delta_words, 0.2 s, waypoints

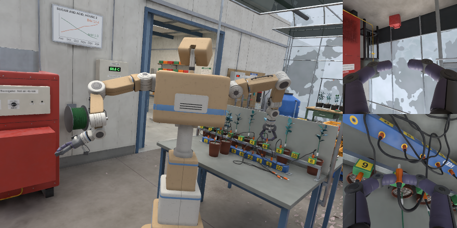R 756 438 1609, 10 96 26, -92 -1 39, 7, tips 0 -13 129, 0 11 131. L -545 455 1079, -84 51 -22, 25 0 -97, 25, tips 0 21 130, 0 -20 131. Base. Camera 625, 2 18 98, 100 -9 0

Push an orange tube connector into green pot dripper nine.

R right 23 up 1 away 55 tipaway 11 cw 5 tipright 5 close 7t500521484i500468470 L right 0 close 1t500500500i500499500 B500500500
